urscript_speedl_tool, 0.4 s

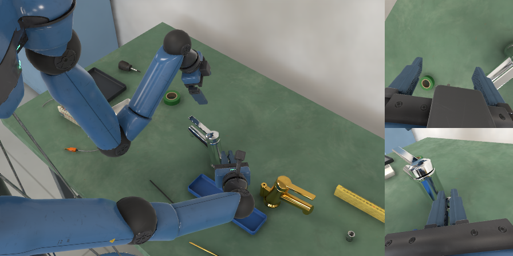R 76 1006 820, -8 31 95, 100 0 8, 11. L 11 890 1006, 31 91 26, -13 31 -94, 94. Camera 1072, -2 73 68, 100 3 0

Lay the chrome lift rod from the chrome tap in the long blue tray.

speedl(in_tool([0.104, -0.001, -0.035, 0.00, 0.00, 0.00]), a=5) # right
rq_move(255) # right
speedl(in_tool([0.000, 0.000, 0.000, 0.00, 0.00, 0.00]), a=5) # left
rq_move(0) # left
